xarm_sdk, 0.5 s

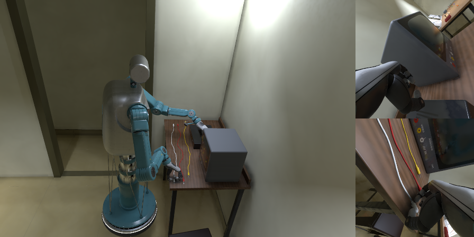R 277 -299 -1, -12 -46 -88, 97 -25 0, 12, tips 17 28 106, 18 66 107, 6 44 74. L 602 -15 113, 30 -26 -92, -39 84 -36, 12, tips 18 -28 107, 18 -66 107, 6 -43 75. Base. Camera -92 -1327 1149, 28 81 -51, 96 -27 8
right.set_servo_cartesian([276.8, -299.3, -0.8, -180.0, 28.4, 75.4])
right.set_gripper_position(105)
right.move_thumb(17.0, 27.8, 106.3)
right.move_index(17.5, 65.9, 107.5)
right.move_middle(6.0, 43.5, 74.4)
left.set_servo_cartesian([602.3, -15.3, 113.3, -158.4, 8.5, -151.7])
left.set_gripper_position(104)
left.move_thumb(17.5, -28.0, 106.6)
left.move_index(17.6, -66.0, 107.4)
left.move_middle(6.4, -43.5, 74.5)
base.move(0.0, 0.0, 0.0)

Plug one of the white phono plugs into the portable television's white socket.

right.set_servo_cartesian([276.0, -299.4, -3.1, -179.9, 28.3, 75.5])
right.set_gripper_position(45)
right.move_thumb(17.9, 32.9, 106.1)
right.move_index(18.5, 61.8, 108.0)
right.move_middle(6.0, 43.6, 74.6)
left.set_gripper_position(109)
left.move_thumb(17.4, -27.5, 106.4)
left.move_index(17.5, -66.1, 107.4)
left.move_middle(6.2, -43.5, 74.9)
base.move(-0.3, -0.1, 0.0)
